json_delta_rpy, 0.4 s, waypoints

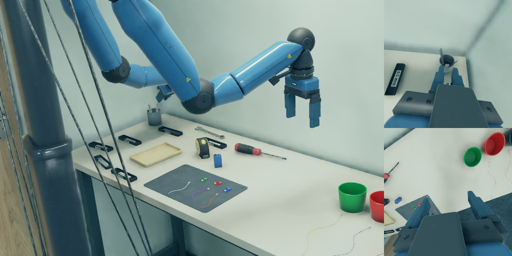R 541 -310 1061, 0 0 -100, 0 -100 0, 94. L 473 499 935, -11 78 -62, 99 15 1, 21. Base. Camera -414 -1485 1654, 42 83 -37, 87 -48 -9

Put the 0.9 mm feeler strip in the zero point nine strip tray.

{"right": {"position": {"x": -0.1, "y": 0.1, "z": 0.1}}, "left": {"position": {"x": -5.1, "y": 31.9, "z": -44.6}, "rotation": {"roll": 3.8, "pitch": 0.9, "yaw": 0.7}}, "base": {"forward": 0.1, "left": 0.0, "turn_left": 0.0}}
